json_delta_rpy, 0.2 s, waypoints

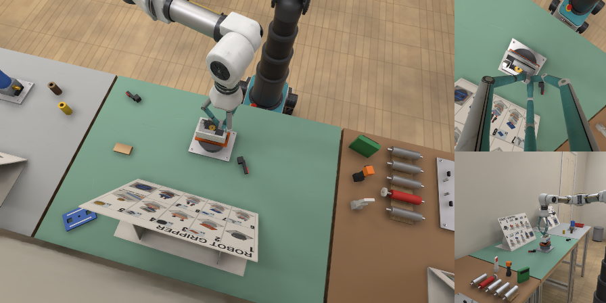R 545 -97 155, -1 -4 -100, -3 100 -4, 5, tips 0 -16 199, 5 3 199, -5 3 199. Base. Camera 924 12 875, -38 -9 -92, -29 96 2

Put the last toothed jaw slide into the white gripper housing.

{"arm": {"position": {"x": 0.7, "y": 1.0, "z": -7.0}, "rotation": {"roll": 0.0, "pitch": 0.0, "yaw": 0.1}, "grip": 0.10, "thumb": {"thumb_x": 0.0, "thumb_y": 25.9, "thumb_z": -9.2}, "index": {"index_x": -10.8, "index_y": -19.1, "index_z": -8.4}, "middle": {"middle_x": 9.7, "middle_y": -19.0, "middle_z": -7.6}}}
